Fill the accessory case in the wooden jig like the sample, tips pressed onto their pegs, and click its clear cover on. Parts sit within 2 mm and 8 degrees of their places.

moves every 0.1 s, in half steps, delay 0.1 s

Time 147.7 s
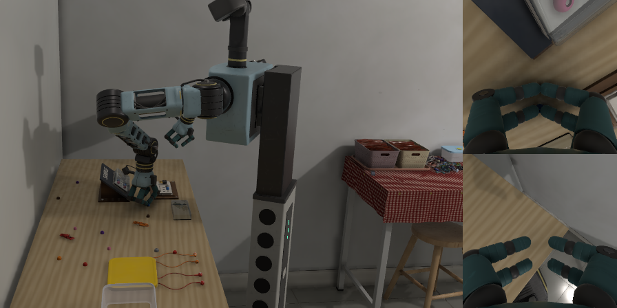C517 R449670839468591528566500575021t519481609i519518609m481518609r481482609e533588845 L432692719497600501547500588000t519507608i519493608m481491608r481509608e418592658

Lt500499500i500501500m500502499r500498499
hold
hold
L502498498502500502500
L502498500505502507500
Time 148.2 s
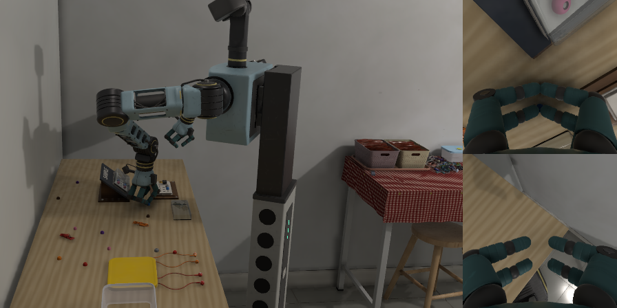C517 R449670839468591528566500575021t519481609i519518609m481518609r481482609e533588845 L432691719497600501547500588000t519507608i519493608m481491609r481509609e418592658

L502494502508502512500
L503492503511504517500
L503490505513506523500
L505490505517508526500
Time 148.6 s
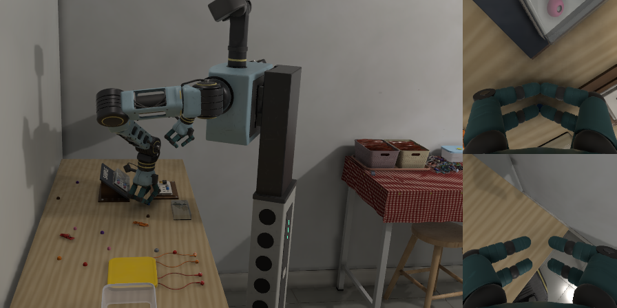C517 R449670839468591528566500575021t519481609i519518609m481518609r481482609e533588845 L432690720492600505548500588000t519507608i519493608m481491609r481509609e418591657

L507488508518508529500e501504496
L507488508518506529500e502510498
L507486508516506528500e502512500
L507488506515506524500e503514497
